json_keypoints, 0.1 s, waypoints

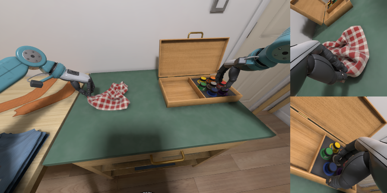R 532 -391 131, 0 0 -100, 97 -26 0, 44, tips 15 17 124, 21 77 125, 4 77 125. L 618 228 60, 1 -1 -100, -32 95 -2, 0, tips 14 -36 125, 23 -47 125, 5 -48 125. Base. Head -7 45. Camera 227 -10 394, 71 -9 -70, -12 -99 0
{"right": {"points": [531.9, -391.7, 250.7, 501.2, -383.0, 130.7, 563.2, -399.8, 130.8], "thumb": [15.2, 17.4, 124.4], "index": [20.9, 76.6, 125.1], "middle": [4.4, 76.5, 125.4]}, "left": {"points": [617.1, 229.9, 180.3, 614.6, 237.6, 60.2, 621.0, 218.7, 60.5], "thumb": [14.2, -36.4, 124.9], "index": [23.5, -46.9, 124.6], "middle": [4.7, -48.0, 125.2]}, "base": [0.0, 0.0, 0.000], "head": [-0.122, 0.781]}

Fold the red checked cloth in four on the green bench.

{"right": {"points": [535.8, -335.4, 247.5, 507.4, -327.5, 127.5, 564.4, -343.0, 127.5], "thumb": [15.2, 21.4, 123.9], "index": [20.9, 74.6, 125.1], "middle": [4.4, 74.5, 124.9]}, "left": {"points": [611.6, 245.9, 179.3, 608.1, 253.3, 59.2, 617.1, 235.4, 59.5], "thumb": [16.6, -52.7, 119.2], "index": [20.2, -38.2, 121.2], "middle": [4.8, -43.9, 123.2]}, "base": [0.2, 0.2, 0.000], "head": [-0.119, 0.780]}
